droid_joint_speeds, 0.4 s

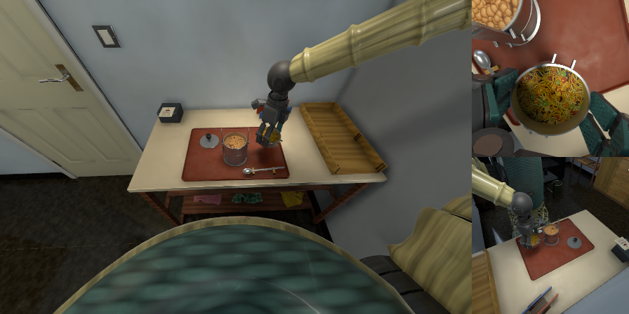R joints 144 34 36 125 -60 -56 11, 585 -159 118, 0 0 -100, 75 -66 0, 92. Torso joints 400. Base. Camera 126 -4 559, 62 -3 -78, -5 -100 0

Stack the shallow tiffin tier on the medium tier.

[0.12, 0.05, 0.32, -0.11, 0.24, -0.36, -0.62, 0.30, 0.001, 0.000, 0.000, 0.000]
